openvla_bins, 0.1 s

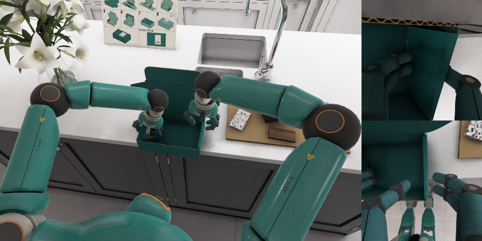R 70 10 846, -1 44 90, 98 17 -8, 36, tips 0 -27 145, 12 25 147, -12 26 147. L -138 50 963, -27 48 83, -94 -30 -13, 27, tips 0 22 145, 12 -23 146, -12 -23 146. Base. Camera 824, -5 -60 -80

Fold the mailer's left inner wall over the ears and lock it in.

128 128 128 128 128 128 73 128 128 128 128 128 128 128 128 128 127 128 128 127 130 127 25 128 128 128 128 128 128 128 128 128 128 128 128
